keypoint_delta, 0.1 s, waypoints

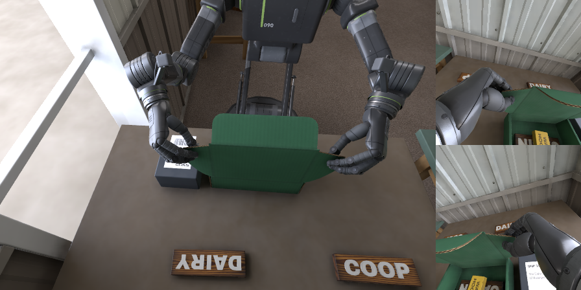R -79 457 291, 73 61 -31, -39 -1 -92, 0, tips 15 39 124, 21 52 124, 3 55 125, -13 58 122, -27 52 110. L 232 459 261, -77 62 -17, -21 1 98, 0, tips 15 -40 124, 21 -52 125, 4 -55 125, -12 -58 121, -28 -51 109. Base. Camera 649, -4 83 56, 100 5 0

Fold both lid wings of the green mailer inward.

R503500508498501493491501486t501513496i499495498m501495498r500498500l500500500 L499500508502501490505501490t501487495i500506497m500504498r500501500l500500500 B501500500
